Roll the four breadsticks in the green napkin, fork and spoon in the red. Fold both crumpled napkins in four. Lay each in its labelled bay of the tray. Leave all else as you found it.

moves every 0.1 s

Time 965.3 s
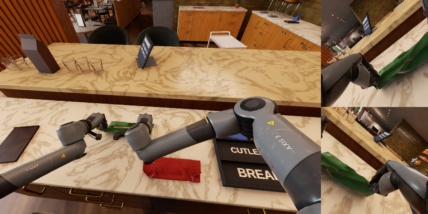C545 R479633347502597524507476597000t516539624i524551625m506551625r487548621e563564306 L424640350502597522492522403000t514462624i524452624m506450625r487452621e377577240 E506546

R502497515498500500500 L501497512498500500500
R503498515497500500500 L501498513497500500500
R503498516496500500500 L500498513497500500500
R503498516496500500500 L500498512497500500500
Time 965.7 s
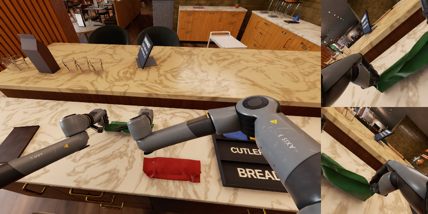C545 R479632354502598520507480598000t516539624i524551625m506551625r487548621e563563306 L425639355502598518492518402000t514462624i524452624m506450625r487452621e377575247 E506546

R503498516497500501500e501494501 L500498512496500501500
R503498516497500501500 L500499512496499501500
R503499516496500500500 L501499512497500501500
R503501516496500500500 L500500512497500500500
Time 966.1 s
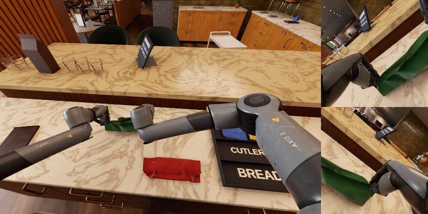C545 R480631360501599514507486599000t516539624i524551625m506551625r487548621e563562306 L425639361501599513492513401000t514462624i524452624m506450625r487452621e378575254 E506546

R503502515497500500500 L500501511497500500500
R503504515497501500500 L500502511497500501500
R503505515497500500500 L500503510497500501500
R503507515496500500500 L500504510497500500500
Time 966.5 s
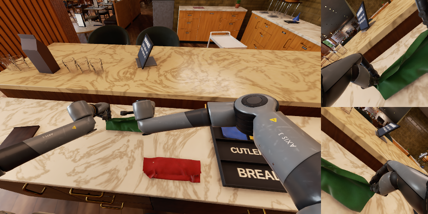C545 R481633367501600509507491599000t516539624i524551625m506551625r487548621e561562306 L425639365501600508492508401000t514462624i524452624m506450625r487452621e380575259 E506546

R503509515496500500500 L500506510497500500500
R503510514497500500500 L500506510497500501500
R502510512498500500500e492503500 L500506508497500501500
R502508509498500500500e494501500 L499505506
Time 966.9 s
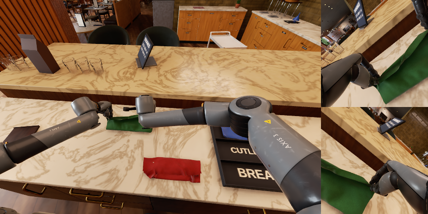C545 R481637373500600504507496600000t516539624i524551625m506551625r487548621e558564306 L426642369500600504492504400000t514461624i524451624m506450625r487452621e382577264 E506546

R502506506e496501500 L499504503499500500500
R502503503
R502501501 L499500500
hold
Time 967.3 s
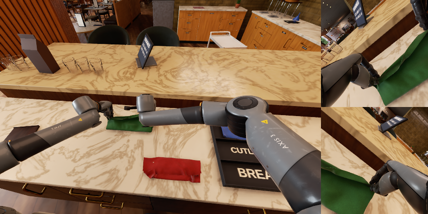C545 R481638375500600503507497600000t516539624i524551625m506551625r487548621e557564306 L426643370501600503492503400000t514461624i524451624m506450625r487452621e383578266 E506546

hold
hold
hold
hold
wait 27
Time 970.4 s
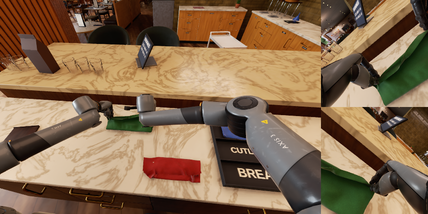C545 R481638374500600503507497600000t516539624i524551625m506551625r487548621e557564306 L426643370501600503492503400000t514461624i524451624m506450625r487452621e383578266 E506546

hold
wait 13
R502502502499500500500 L499502501499500501500
R502505504498500500500 L499504503
R502508506497501500500 L499505505498499501500
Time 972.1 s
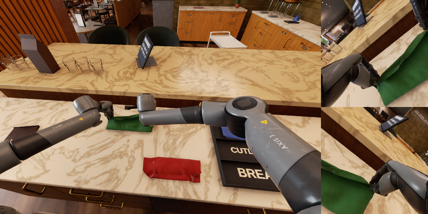C545 R481639375500600502507498600000t516539624i524551625m506551625r487548621e556564306 L426643371500600502492502400000t514461624i524451624m506450625r487452621e383578267 E506546

R502510507497501500500 L500507506497500500500
R502511508498500500500 L500508506497500500500
R502511509498500500500 L499508507
R502511507 L499508506499500501500
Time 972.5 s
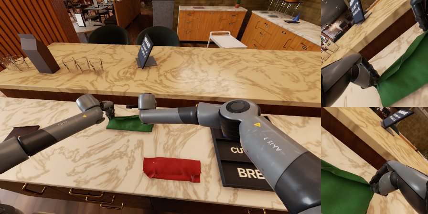C545 R482643379499600498507502600000t516539624i524551625m506551625r487548621e552567305 L426646374500600498493498400000t514461624i524451624m506450625r487452621e385580270 E506546

R502511507499500500500 L499508505
R502511506 L499508505
R503511506 L499508504
R502511505 L499507504
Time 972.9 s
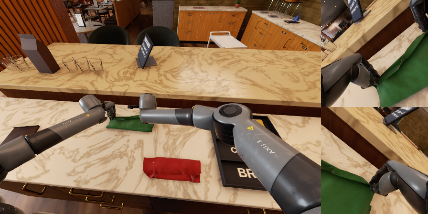C545 R482648381499600496507504600000t516539624i524551625m506551625r487548621e549570304 L426650376500600497492497400000t514461624i524451624m506450625r487452621e388582272 E506546

R502510504 L499506504
R502509503 L499506503
R502508503 L499506502
R502506503 L499505501
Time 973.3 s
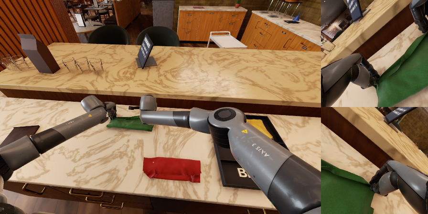C545 R482651383499600497507504600000t516539624i524551625m506551625r487548621e546572303 L426652378500600497492497400000t514461624i524451624m506450625r487452621e389583273 E506546

R502504502 L499503501
R502503500
hold
hold
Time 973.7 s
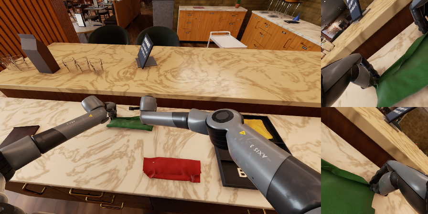C545 R482653383499600497507503600000t516539624i524551625m506551625r487548621e545573302 L426653378500600498492498400000t514461624i524451624m506450625r487452621e390584274 E506546

R502500500500500499500
hold
hold
hold
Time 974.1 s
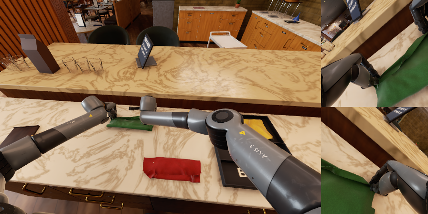C545 R482653383499600497507503600000t516539624i524551625m506551625r487548621e545573302 L426653378500600498492498400000t514461624i524451624m506450625r487452621e390584274 E506546

hold
hold
hold
hold
hold
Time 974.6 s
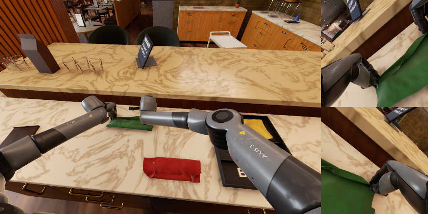C545 R482653383499600497507503600000t516539624i524551625m506551625r487548621e545573302 L426653378500600498492498400000t514461624i524451624m506450625r487452621e389584274 E506546

hold
hold
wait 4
Lt506470486
R502501501t503517493i499492496m500498498r500505500 Lt505480491i500506497m500504496r500495501
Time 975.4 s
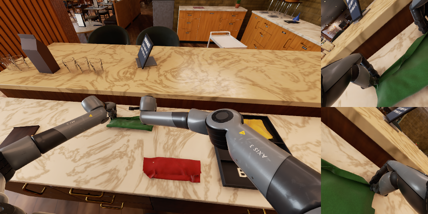C545 R482653383499600497507503600000t516539624i524551625m506552625r487548621e545573302 L426653378500600498492498400000t514461624i524451624m506450625r487452621e390584274 E506546

Rt502501498i501508501m500507499r499514501 L499502500t503498498i501493500m500492500r499487501
R502501501501500499500t501490500i501508499m500511500r499516500 Lt502509500i501485501m500489500r499484500
Rt501488500i501513499m500513500 L499502500501500500500t502512500i501485501m500488499
R500501500501500500500m500508500r499506499 L500501500t501512501i501488500m500490500r499493499
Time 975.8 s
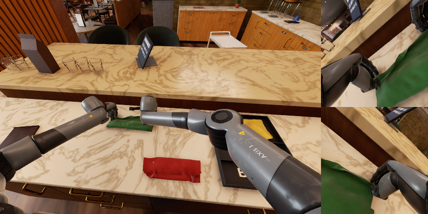C545 R483653384500600498507502600016t517531623i525562624m506564624r486564621e544573302 L426653378500600498492498400015t517469623i525437625m506438624r486436621e390584273 E506546

Ri501506500m500503500 L501501500t500505500i500496499m500495500
R500500500501500500500t500499500r500501500 L501501501501500500500r500499500
Li500501500
R500501501501500500500 L500501500501500500500
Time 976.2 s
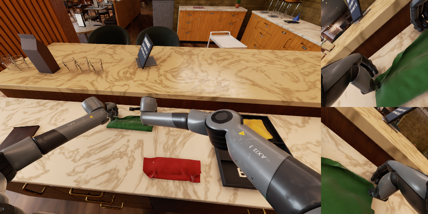C545 R483653384500600499507501600021t517528623i525566624m506565624r486565621e544574302 L426654379500600499492499400021t517472623i525435625m506435625r486435621e390585273 E506546

hold
L500500500
hold
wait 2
R500500501 L501500502
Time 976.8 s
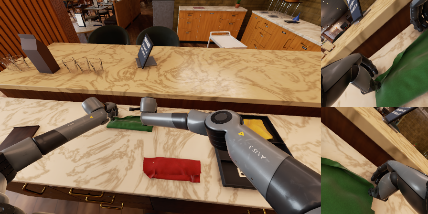C545 R483653385500600499507501600020t517528623i525566624m506565624r486565621e544574302 L426654379500600500492500400020t517472623i525435625m506435625r486435621e390585273 E506546

R500499503 L501500504501500500500
R501499505501500500500 L500500505
R501499507 L500500507e502498505
R501499507 L501499508e503497507
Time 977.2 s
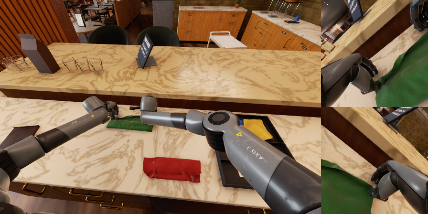C545 R483653387500600500507500600020t517528623i525566624m506565624r486565621e543574302 L426654382500600501492500400020t517472623i525435625m506435625r486435621e391585275 E506546

R501499507501500500500 L501498508501500499500
R500498506 L500499507
R500498504501500500500 L499498506501500500500
R500497503 L499497506
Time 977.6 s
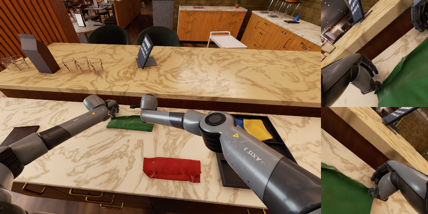C545 R483652389500600501507499600020t517528623i525566624m506565624r486565621e540574301 L426653385500600502492502400020t517472623i525435625m506435625r486435621e392585277 E506546

R500496501501500500500 L497496505501500500500
R500492501502500500500 L495492505502500500500
R499489501 L492488505
R498486501502500500500e504490505 L489486504501500500500
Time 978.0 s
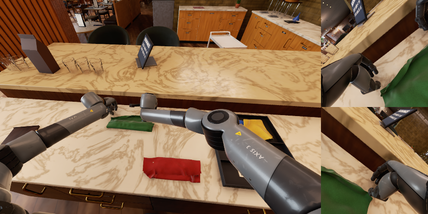C545 R483649390500600503507497600020t517528623i525566624m506565624r486565621e542573302 L424650387500600503492503400020t517472623i525435625m506435625r486435621e392584278 E506546

R497486500 L487486504502500500500
R498488500 L486489503
R497489500 L485492502
R495490498 L484494502501500500500
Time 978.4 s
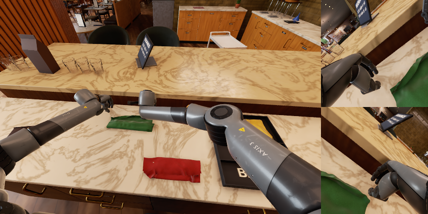C545 R481644390500600504507496600020t517528623i525566624m506565624r486565621e543570303 L417646388500600505492505400020t517472623i525435625m506435625r486435621e390581277 E506546

R494491496 L482495501
R493491494 L480496500
R491490493 L477495501501500500500
R490491492 L475496501
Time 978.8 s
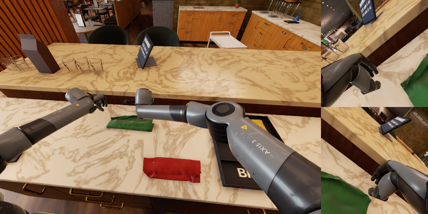C545 R477640387500600504507496600020t517528623i525566624m506565624r486565621e543568304 L408644389500600507492507401020t517472623i525435625m506435625r486435621e387578275 E506546

R489492490 L474497500
R488493488 L471497500501499500500
R487492487 L470497500
R487493487499500500500 L471498499
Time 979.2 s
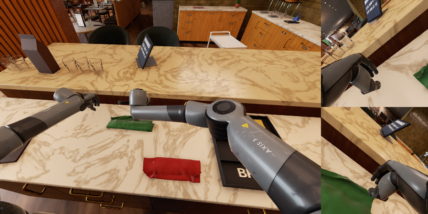C545 R472636382500600504507496600020t517528623i525566624m506565624r486565621e543566304 L395643389500600508493508401020t517472623i525435625m506435625r486435621e385575274 E506546

R487494488e495494501 L473498499
R490496490499500500500 L477499499
R493497492 L484499499
R496498496 L492499499
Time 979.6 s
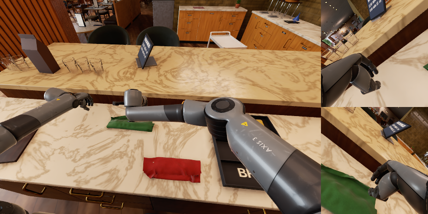C545 R468635378500600503507497600020t517528623i525566624m506565624r486565621e542564305 L387642388501600508493508401020t517472623i525435625m506435625r486435621e384572274 E506546

hold
L500500500
hold
Rt500496500i500503500m500504500r500504500 L500500500501501500500
R498500498t500491500i501509500m500510500r499509500 L500500499501502500500
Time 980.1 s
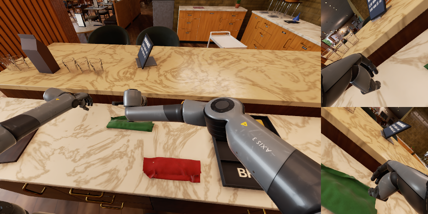C545 R468635378500600503507497600022t517528623i525566624m506566624r486566621e541564304 L386642388500600508492508401020t517472623i525435625m506435625r486435621e384572274 E506546

R496500496t500486500i501514500m500514500r499511500 L499500498501503500500
R493501494499500500500t500483500i502517500m500516500r499512500 L499500497502505499500
R491501492t500483500i501516500m500516500r499514500 L498500496503506499500
R490501491r499513500 L497500495504507500500
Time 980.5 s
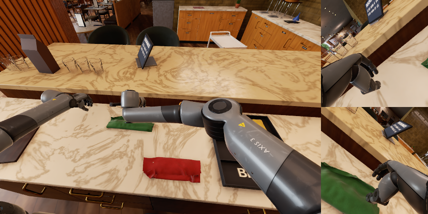C545 R465635376500600502507498600058t517510623i527585624m506584624r484581621e540564304 L386642387502599511486511402020t517472623i525435625m506435625r486435621e383571272 E506546

R489502491r499509500 L498500495504508499500
R489503492 L499500495504509499500
R490503492499500500500 L498500495504509499500
R491503492 L498501495504509499500
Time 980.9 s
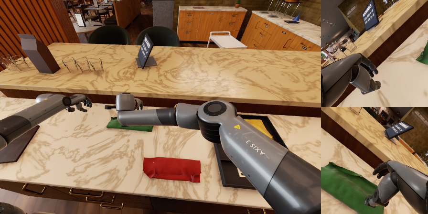C545 R461636372500600502507498600070t517504623i527590624m506590624r484590621e536566303 L385642385505598517473518405020t517472623i525435625m506435625r486435621e382571270 E506546

R492503493 L499502494503509498500
R493504494 L499501493503509498500
R493504494 L498501493504509498500
R493504495 L499501494504509498500
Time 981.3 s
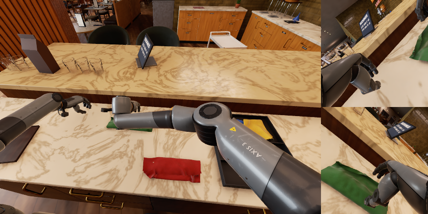C545 R457638369500600501507499600070t517504623i527590624m506590624r484590621e534567302 L385643383510597522462524411020t517472623i525435625m506435625r486435621e382574268 E506546

R494504496 L499502493504509498500
R495505496 L499501494504509498500
R497505497 L499502493504509498500
R497506498 L500502493504509498500
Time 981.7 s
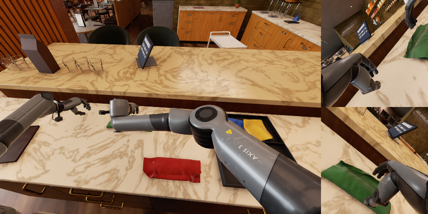C545 R455640368500600501507499600070t517504623i527590624m506590624r484590621e532568300 L385643380516595527451531419020t517472623i525435625m506435625r486435621e384579268 E506546

R497506498 L502503493504509498500
R497507497 L503503492504510497500
R497507498 L504503491504510496500
R497508498 L506502492504510496500
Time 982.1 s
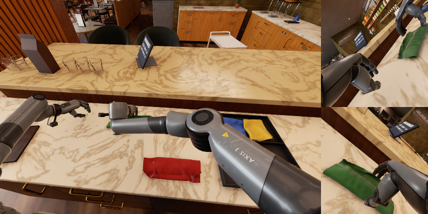C545 R454643367500600501507499600070t517504623i527590624m506590624r484590621e529570299 L386645377524592530441539429020t517472623i525435625m506435625r486435621e386583268 E506546

R498508498e495501497 L506503492503510496500
R499508499 L506503492503509496500
R500508500 L506503493503508496500
R499507499 L505502494503507497500
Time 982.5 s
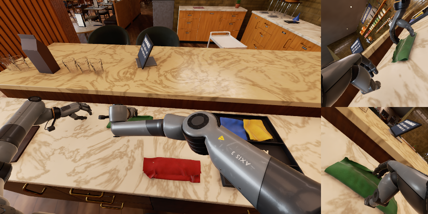C545 R453647366500600501507499600070t517504623i527590624m506590624r484590621e527571298 L389646374534589531435546440020t517472623i525435625m506435625r486435621e389585271 E506546

R500504500 L504501496502505498500
L502501497
hold
hold
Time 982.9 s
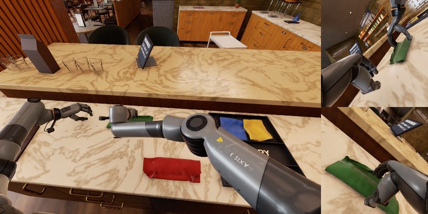C545 R453648366500600501507499600070t517504623i527590624m506590624r484590621e527572297 L390646372537588531433548444020t517472623i525435625m506435625r486435621e390586272 E506546

hold
R500501500 L500500500500501500500
R500502500
R500503499 L500500500500500500500
R500503499
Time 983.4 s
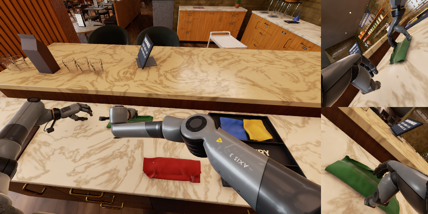C545 R453649366500600501507499600070t517504623i527590624m506590624r484590621e526573297 L390646372537588531433548444020t517472623i525435625m506435625r486435621e390586273 E506546

R500504499
R500505500
R500505500
R501505500
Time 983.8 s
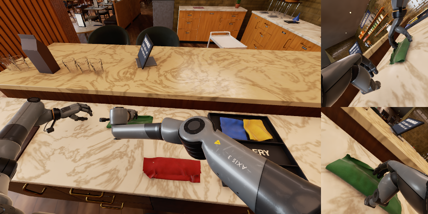C545 R453651366500600501507499600070t517504623i527590624m506590624r484590621e525574296 L390646372537588531433548444020t517472623i525435625m506435625r486435621e390586273 E506546

R501505500
R500504499
R500504499
R500504500
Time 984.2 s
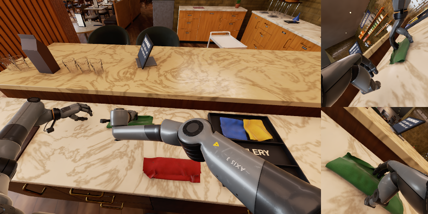C545 R453653366500600501507499600070t517504623i527590624m506590624r484590621e525575295 L390646372537588531433548444020t517472623i525435625m506435625r486435621e390586273 E506546

R500503500
R500502500
hold
hold
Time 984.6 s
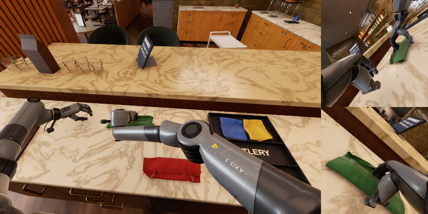C545 R453654366500600501507499600070t517504623i527590624m506590624r484590621e524576294 L390646372537588531433548444020t517472623i525435625m506435625r486435621e390586273 E506546

hold
hold
R500500499
R500501499
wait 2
R500501500
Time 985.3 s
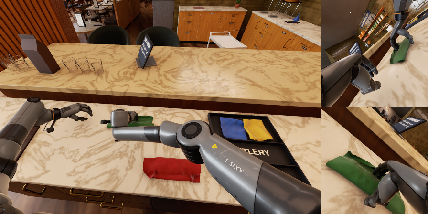C545 R453654366500600501507499600070t517504623i527590624m506590624r484590621e524576294 L390646372537588531433548444020t517472623i525435625m506435625r486435621e390586273 E506546

hold
hold
R500500499
hold
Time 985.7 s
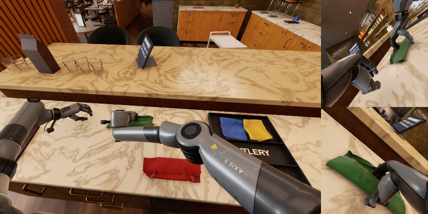C545 R453655366500600501507499600070t517504623i527590624m506590624r484590621e524576294 L390646372537588531433548444020t517472623i525435625m506435625r486435621e390586273 E506546

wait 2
Rt500507500i499494500m500495500r500495500
hold
Rt500507500i499494500m500495500r500495500
Rt500505500i499494500m500495500r500495500
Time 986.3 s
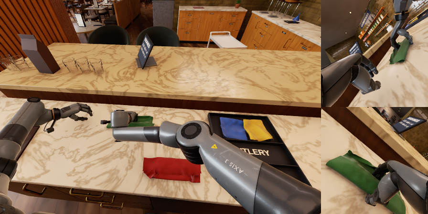C545 R453655366500600501507499600058t517510623i527584624m506585624r484585621e524576294 L390646372537588531433548444020t517472623i525435625m506435625r486435621e390586273 E506546

Rt500504500i499494500m500495500r500495500
Rt500504500m500495500r500495500
Rt500504500i500495500m500495500r500495500
Rt500504500i500495500m500495500r500495500
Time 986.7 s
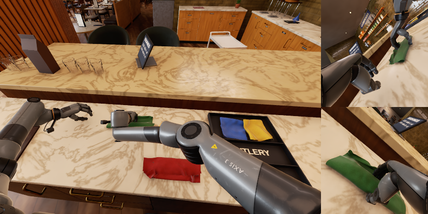C545 R453655366500600501507499600050t517513623i526579624m506580624r484580621e524576294 L390646372537588531433548444020t517472623i525435625m506435625r486435621e390586273 E506546

Rt500504500m500495500r500495500
Rt500505500i500501500m500495500r500495500
Rt500501500i500501500m500495500r500499500
Rm500498500r500501500
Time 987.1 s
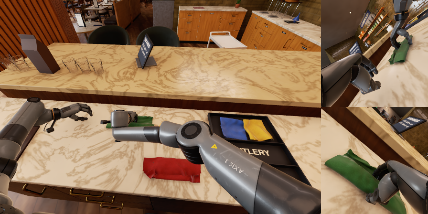C545 R453655366500600501507499600049t517512624i526578625m506577625r485575621e524576294 L390646372537588531433548444020t517472623i525435625m506435625r486435621e390586273 E506546

Rt500505500i500497500m500498499r500499500
Rt500510500i500495500m500497499
Rt501512499i500494500
Rr500498499
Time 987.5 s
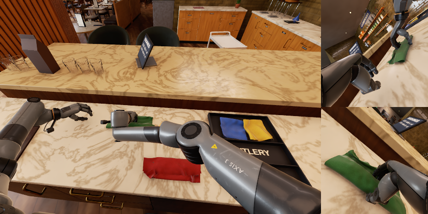C545 R453655366500600501507499600047t517513624i526577625m506576625r485575621e524576294 L390646372537588531433548444020t517472623i525435625m506435625r486435621e390586273 E506546

Rt501511499i500494499m500496499
hold
Rr500499500
hold
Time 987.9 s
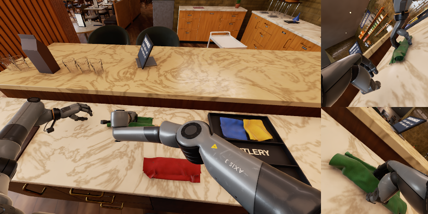C545 R453655366500600501507499600046t517514624i526576625m506576625r485575621e524576294 L390646372537588531433548444020t517472623i525435625m506435625r486435621e390586273 E506546

hold
hold
hold
hold
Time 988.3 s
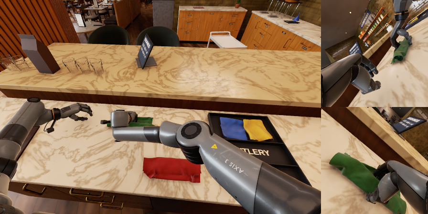C545 R453655366500600501507499600046t517514624i526576625m506576625r485575621e524576294 L390646372537588531433548444020t517472623i525435625m506435625r486435621e390586273 E506546

hold
hold
hold
hold
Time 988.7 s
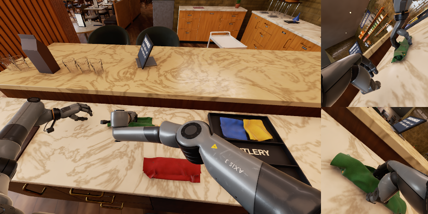C545 R453655366500600501507499600046t517514624i526576625m506575624r485575621e524576294 L390646372537588531433548444020t517472623i525435625m506435625r486435621e390586273 E506546

hold
hold
hold
hold
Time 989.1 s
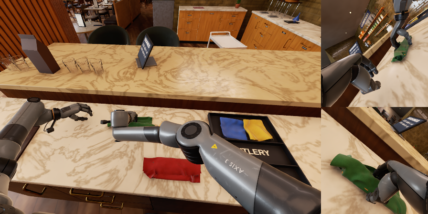C545 R453655366500600501507499600046t517514624i526576625m506575624r485575621e524576294 L390646372537588531433548444020t517472623i525435625m506435625r486435621e390586273 E506546

hold
hold
hold
Rt501511499
